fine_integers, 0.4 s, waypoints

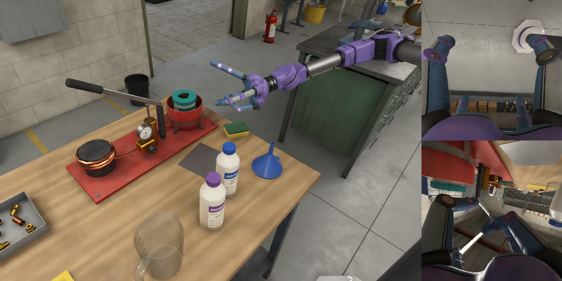R 683 -489 183, 93 27 -23, -11 83 55, 85, tips 0 -52 179, -15 0 148, 0 52 179, -146 0 158. L 444 405 299, 0 0 -100, 0 -100 0, 195, tips 0 110 179, 110 0 179, 0 -110 179, -110 0 179. Camera 799 361 747, -7 -75 -66, -100 7 3
68333,-48918,18260,2958,18221,6301,8507,0,-5220,17908,-1545,-1,14817,1,5248,17887,-14600,-1,15757,44417,40544,29935,-31412,-5,-25,19540,0,10979,17881,10987,0,17877,-2,-10987,17877,-10986,5,17877

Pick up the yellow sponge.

68359,-49106,15727,3858,18145,3070,8480,0,-5205,17905,-2745,-1,13009,2,5284,17913,-14644,-1,15700,44420,40563,29940,-31412,-2,-27,19540,0,10979,17881,10987,0,17877,-2,-10987,17877,-10987,5,17877
